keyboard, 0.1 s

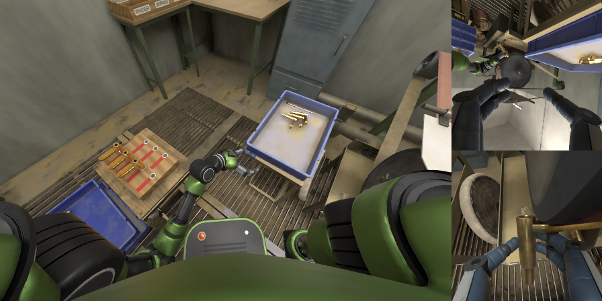R 636 790 132, 41 75 52, 79 -1 -62, 20, tips 0 -18 144, 12 19 146, -12 18 146. L 121 590 302, 94 35 1, -2 3 100, 51, tips 0 35 145, 12 -34 146, -12 -33 147. Base. Head -4 58. Camera 1284, 0 85 53, 100 0 0

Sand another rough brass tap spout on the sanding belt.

R> a1 r1 s1 x15
